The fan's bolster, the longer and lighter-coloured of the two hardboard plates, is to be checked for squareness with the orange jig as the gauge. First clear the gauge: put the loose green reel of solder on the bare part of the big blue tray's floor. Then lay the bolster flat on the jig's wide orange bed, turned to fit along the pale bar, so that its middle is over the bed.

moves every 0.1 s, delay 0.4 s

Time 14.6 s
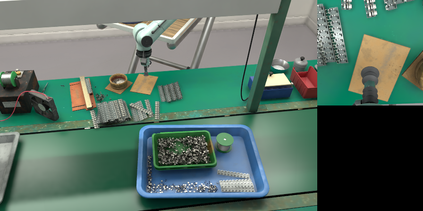C543 R486718538506598479404500473040e550610569

R497513509506500502500
R496517511508500502460e501517494
R496522513509500502500e501522493
R496526514510500502500e500524492
R497525512508500502500e500523492
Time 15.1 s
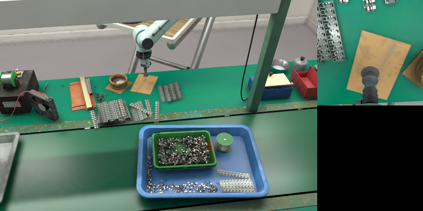C543 R485721540504598483404500473040e550612569

R498522508505500501500e500521494
R499516504
R500510501
R500505501
hold
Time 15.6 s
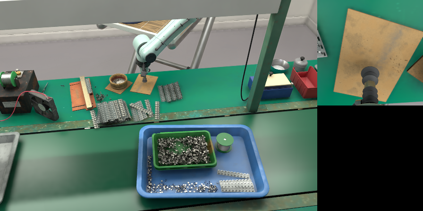C543 R483734546500600499404500473000e550623565

hold
R500494501
R500486501
R499477501e501481506
R497469500e500475508
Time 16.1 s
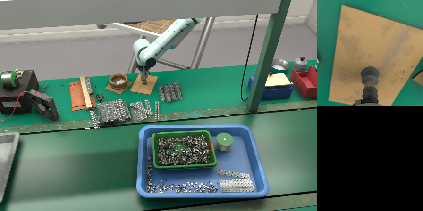C543 R483738546500600500404500473000e550628563

R488464497500498501500e495473501
R477465494500495501500e488478491
R464477491500493500500e480493476
R455490488500491500500e473508463
R451497488500490500500e468515459
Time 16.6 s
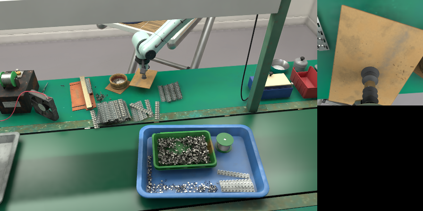C543 R482727546500600500404500473000e550620565

R450499488500490500500e465516460
R450499488500490500500e462515462
R450499487500490501500e461514466
R451499487500491501500e460513469
R451499488500491500500e458513471
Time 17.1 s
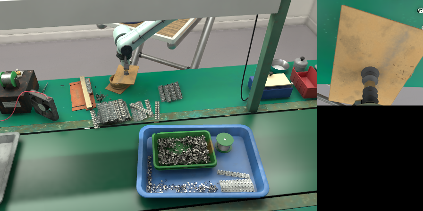C543 R460719540500600500409500458000e538618551

R451499488500490500500e457513474
R450499487499490500500e456512477
R451499488499490500500e456511480
R451500488500490501500
R453504488500491501500
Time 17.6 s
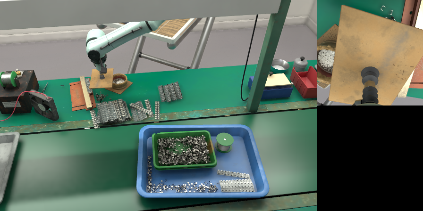C543 R432719532500600501419500442000e516625532

R456508489500491500500e459514489
R468517492500494500500e468519492
R482524496499497500500e480520496
R493522499499498501500
R498516500
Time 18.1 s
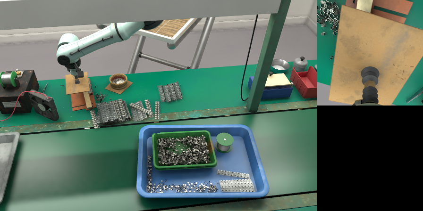C543 R405720524500600500431500428000e491632521

R500508500
hold
hold
hold
R501503502
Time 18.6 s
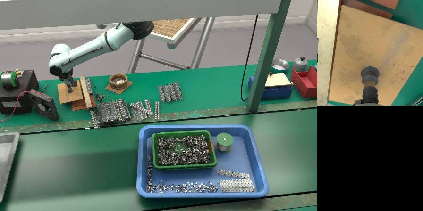C543 R398731522500600500435500424000e481641518

R502507502
R502510502
R502511502
R502509502
R503506501e501507501
R502503501
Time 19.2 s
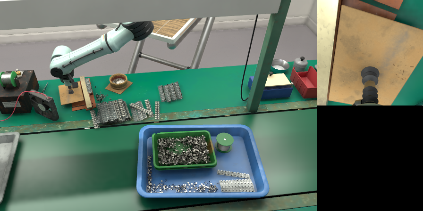C543 R398733523500600500435500424000e481642518

hold
hold
R500500501500500500530
hold
hold
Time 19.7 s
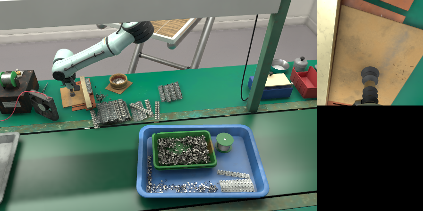C543 R399737523500600500435500424000e481645518

hold
hold
hold
R501494501
R501485501499501501500
R501479501495502503500
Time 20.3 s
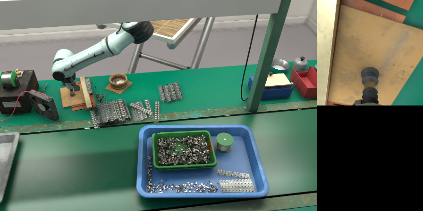C543 R399737523500600500435500424040e481645518

R500477502491504506500e509481501
R500479503488505508500e511483502
R502483502485506508500e511484502
R502486502484506508500
R501486502485506508500
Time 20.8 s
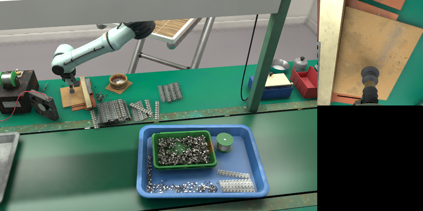C543 R399731523496600495433494426040e482640519

R501486503485506508500
R501487503484506508500e510498502
R502488503484506507500e510502502
R502488502486505506500e508502502
R501490502488503505500
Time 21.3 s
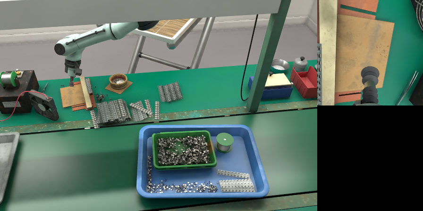C543 R400723524479593469429464440040e488632520

R501493502491502504500
R501495502494502502500
hold
hold
hold
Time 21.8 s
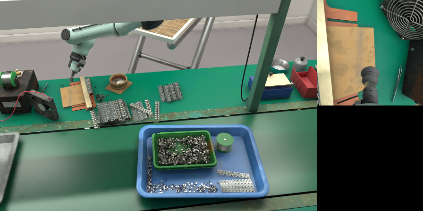C543 R400717525466579449429442459040e492632521

hold
hold
hold
hold
hold
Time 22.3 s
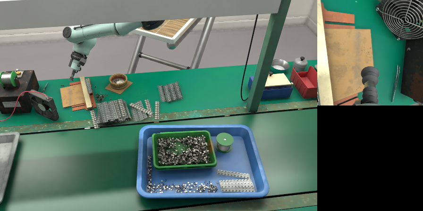C543 R401716525464577447429440462040e493632521

hold
hold
hold
hold
hold
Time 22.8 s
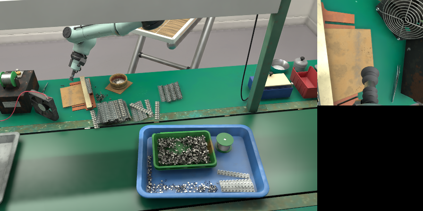C543 R401716525464577447429440462040e493632521

done
